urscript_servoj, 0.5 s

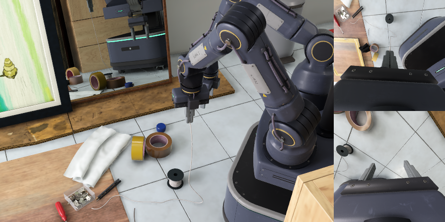R joints -9 65 -25 100 10 16 -11, 450 -219 250, 0 0 -100, 0 -100 0, 82. L joints -14 31 0 117 -31 41 -14, 392 136 455, 0 0 -100, -79 -61 0, 0. Torso joints 75. Camera 6 1183 1465, 31 -69 -66, -91 -41 1
servoj([-0.1600, 1.1422, -0.4374, 1.7502, 0.1729, 0.2772, -0.1946]) # right
rq_move(65) # right
servoj([-0.2409, 0.5331, -0.0028, 2.0420, -0.5335, 0.7215, -0.2451]) # left
rq_move(254) # left
set_torso([0.075])

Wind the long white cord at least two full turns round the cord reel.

servoj([-0.3898, 0.9068, -0.1649, 2.0834, -0.7005, 0.3305, 0.0203]) # left
rq_move(255) # left
